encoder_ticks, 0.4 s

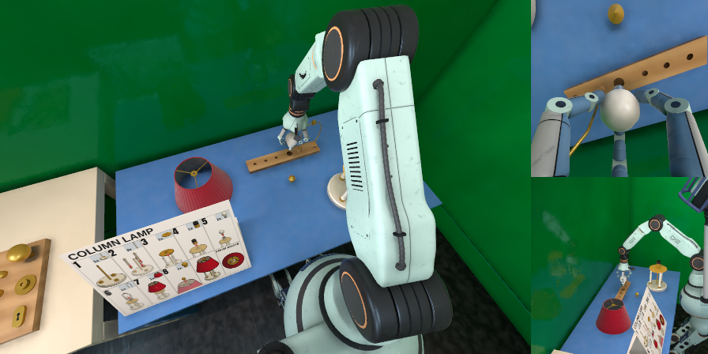R joints 9 43 91 3 38 -52, 528 -88 119, 1 1 -100, 76 65 1, 49, tips 0 -32 146, 28 16 146, -28 16 146. Torso joints 280. Base. Head -18 61. Camera 35 189 793, 46 -15 -87, -31 -95 0
2153,2534,3083,2078,2486,1458,49,0,-32,146,28,16,146,-28,16,146,280,0,0,2048,1840,2739

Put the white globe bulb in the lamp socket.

2162,2400,3084,2067,2625,1443,34,0,-23,144,16,10,143,-17,10,142,280,0,0,2048,1842,2739
